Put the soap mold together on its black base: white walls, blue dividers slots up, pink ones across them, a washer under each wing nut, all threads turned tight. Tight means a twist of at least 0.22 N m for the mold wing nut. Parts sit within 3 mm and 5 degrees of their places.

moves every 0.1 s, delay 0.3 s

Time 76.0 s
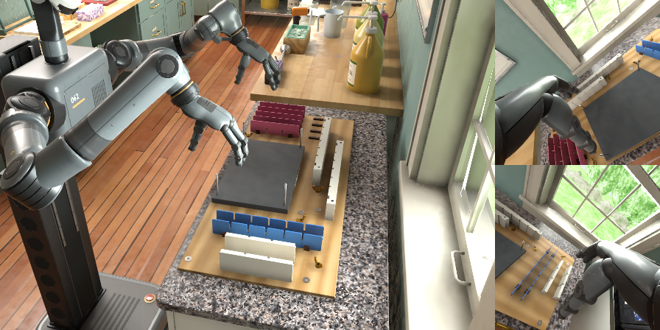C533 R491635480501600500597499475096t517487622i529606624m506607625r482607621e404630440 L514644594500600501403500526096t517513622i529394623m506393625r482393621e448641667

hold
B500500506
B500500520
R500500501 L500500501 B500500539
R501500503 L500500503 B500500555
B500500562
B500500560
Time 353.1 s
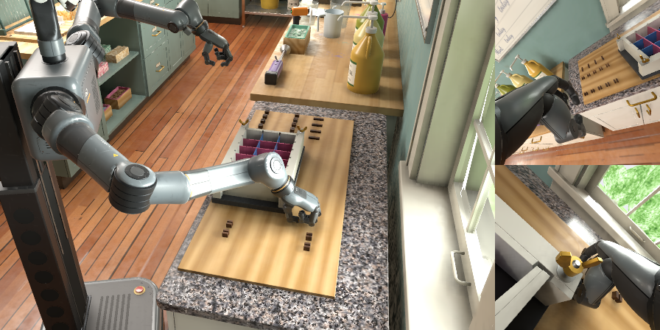C533 R547711509501600501600499492002t518531607i525556608m506543572r487540564e446650462 L480660668500600500400500496009t517471608i525436609m506456575r487460567e367610686

R500499500m500500497r500500497
R500495500
R501491500t502504499m500500497r500501498
R501489500t502502499i500497499m500501498
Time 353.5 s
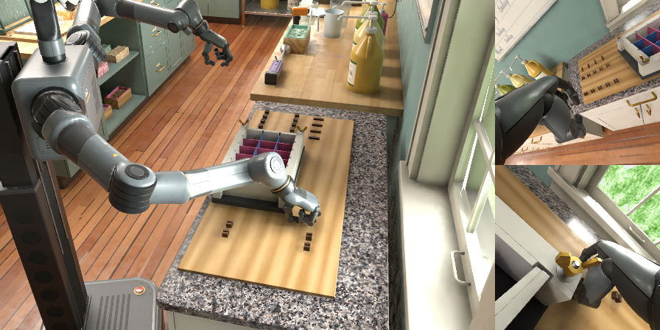C533 R547711509501600501600499492001t517532607i525555609m506544568r487540560e446650462 L480660668500600500400500496009t517471608i525436609m506456575r487460567e367610686

R500484500m500501499r500502500
R500473500m500500501r500501501
R500462500i500498499m500500502r500500502
R500453501m500500502
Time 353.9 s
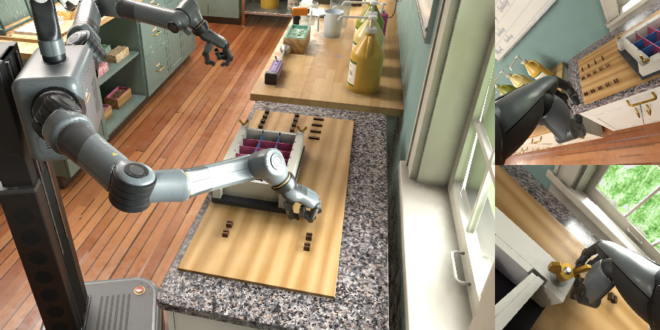C533 R548708508501600501600499492002t517531608i525556609m506544565r487541558e446648462 L480660668500600500400500496009t517471608i525436609m506456575r487460567e367610686

R495451503500498500500m500500502
R486455506500493499500r500500501e493477489
R473468511500486498500i500497498
R460484515500480496500
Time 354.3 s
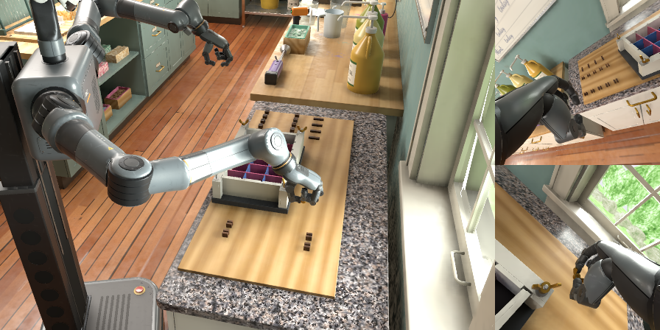C533 R547691509501600501600499493002t517531608i525556609m506544567r487541560e446643460 L480660668500600500400500496009t517471608i525436609m506456575r487460567e367610686

R452497518500476496500
R450500520501474496500t501504498i500496498m500500499r500500499
R451501520502474496500t501505498m500500498r500501498
R451501520502475496500i500495497m500500497
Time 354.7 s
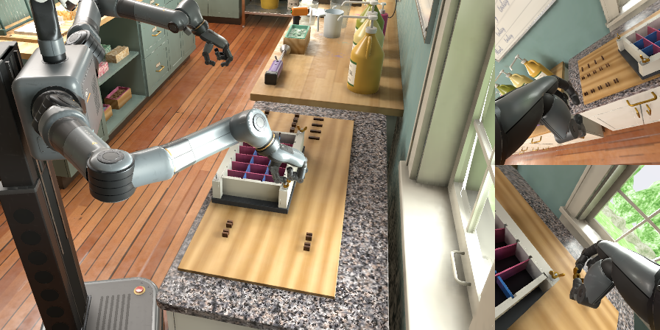C533 R534680514506600501599494515002t517531608i525556609m506544568r487541560e439635453 L480660668500600500400500496009t517471608i525436609m506456575r487460567e367609686

R450501520503475497500t501505498r500501498
R451500520503474497500m500501498
R451501519504474497500r500500498
R451502519504475497500
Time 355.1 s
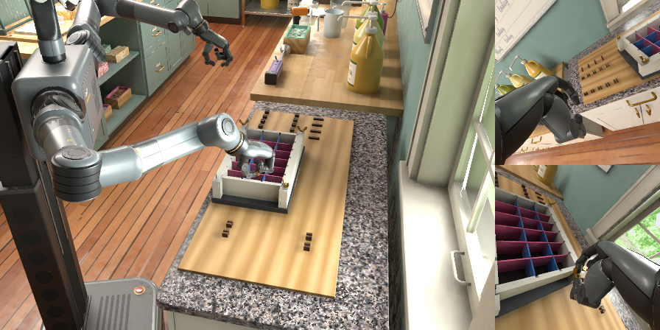C533 R513679522511599506586487550002t517531607i525555609m506544565r487542559e425628444 L480660668500600500400500496009t517471608i525436609m506456575r487460567e367610686

R459506516504479498500
R474511511503486499500
R487512506501492500500
hold
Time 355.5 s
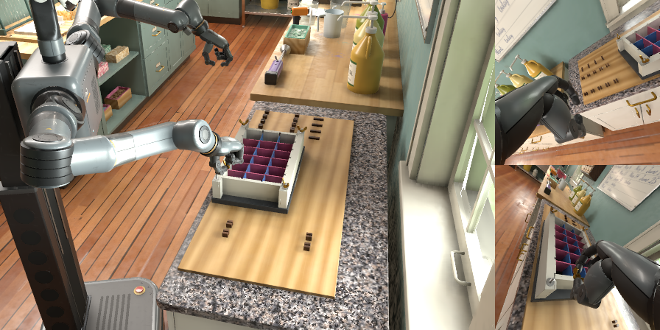C533 R493680530513598514561481577002t517532607i525555609m506545564r486542557e414618441 L480660668500600500400500496009t517471608i525436609m506456575r487460567e367610686

hold
R500500500
hold
hold
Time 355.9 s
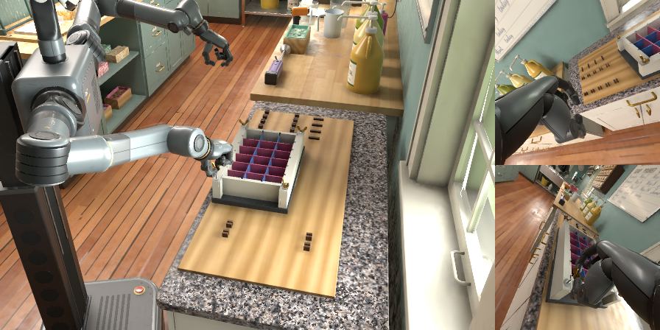C533 R488684533511598517553480582002t517532607i525555609m506545564r486542556e412617440 L480660668500600500400500496009t517471608i525436609m506456575r487460567e367610686

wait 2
R500501500
R499503500
R499505500
R499505500
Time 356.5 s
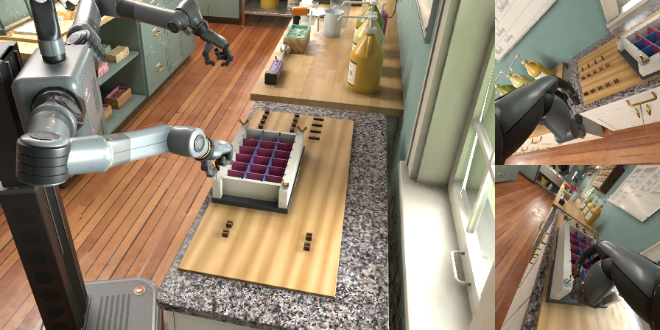C533 R488684533511598517553480582002t517532607i525555609m506545564r486542556e412617440 L480660668500600500400500496009t517471608i525436609m506456575r487460567e367610686

R499506500
R499506500
R500505501501499500500
R500503501
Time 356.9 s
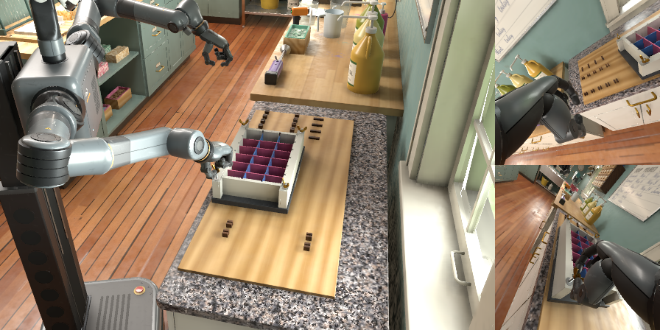C533 R487686533511598517553480582002t517532607i525555609m506545564r486542556e413618440 L480660668500600500400500496009t517471608i525436609m506456575r487460567e367610686

R500502500500500500500
R500501501
R501501502
hold
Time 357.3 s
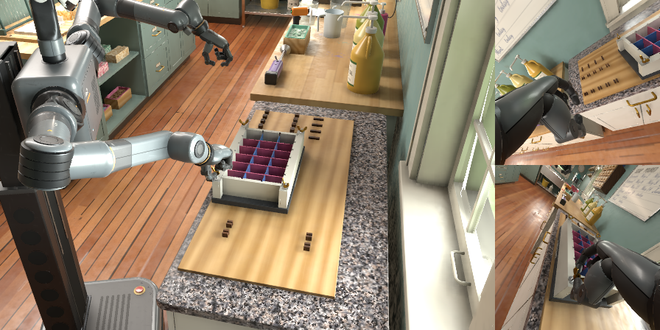C533 R487688533511598518552479583002t517532607i525555609m506545564r486542556e413619440 L480660668500600500400500496009t517471608i525436609m506456575r487460567e367610686

R501501501498500501500
R500502501493500504500
R500503501490500507500
R501504501489500508500e518508505
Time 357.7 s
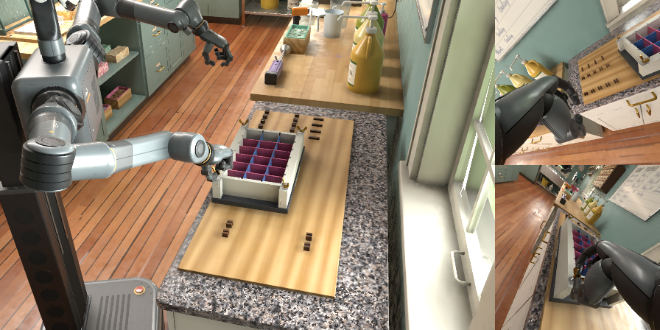C533 R487688533511598517553480583002t517532607i525555608m506545564r486542556e414620440 L480660668500600500400500496009t517471608i525436609m506456575r487460567e367610686

R501504501491500506500
R500504500
hold
hold
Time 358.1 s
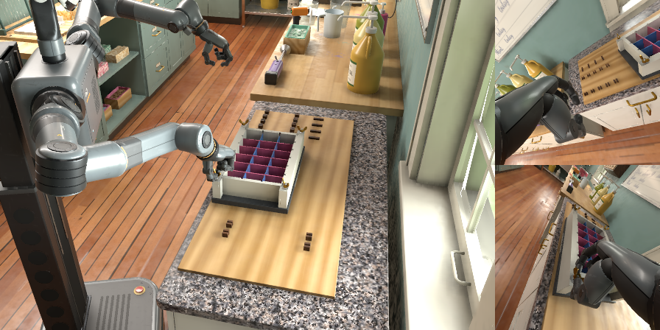C533 R487690533502600503554496584002t517532607i525555608m506545564r486542556e419623442 L480660668500600500400500496009t517471608i525436609m506456575r487460567e367610686

R500502500t503505499m500500499
hold
hold
R499500500t501503499i500498499
Rt499500500i500499500m500500501
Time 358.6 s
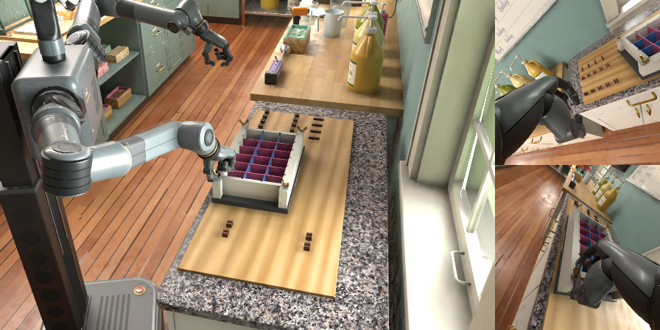C533 R487690533501600501554499584002t517531607i525555608m506545563r486542556e421624442 L480660668500600500400500496009t517471608i525436609m506456575r487460567e367610686

R500499500t499499500i500501500
Rt500498500i500502500
R500499500t500498500i500503500
R500495500t500497500i500503500
R500478500t500497500i500505500m500500501r500499502
R500463500t501499500i501505500m500499505r500499505
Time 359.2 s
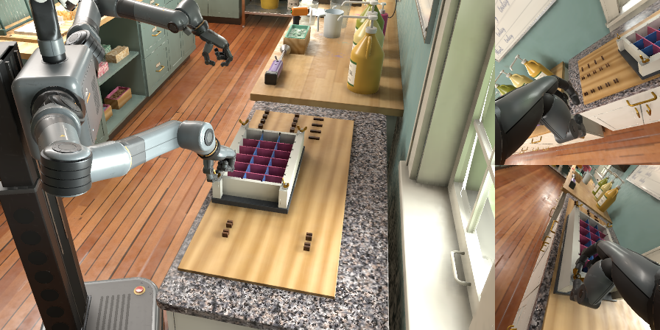C533 R487690533500600501554499584005t517529607i525557608m506545564r486542556e421624442 L480660668500600500400500496009t517471608i525436609m506456575r487460567e367610686

R500471500t501501500m500500506r500499505
R499489501m500500506r500499506
Ri500501500m500500505r500499505
Rt500501500m500499504r500499504
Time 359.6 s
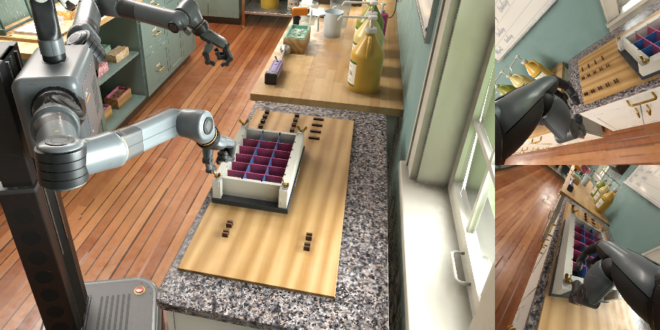C533 R487680533501600501554498584010t517527607i525562608m506544567r487541560e420620442 L480660668500600500400500496009t517471608i525436609m506456575r487460567e367610686

Rm500499503r500500503
R500500500
Rm500500501 B504500500
B513500500
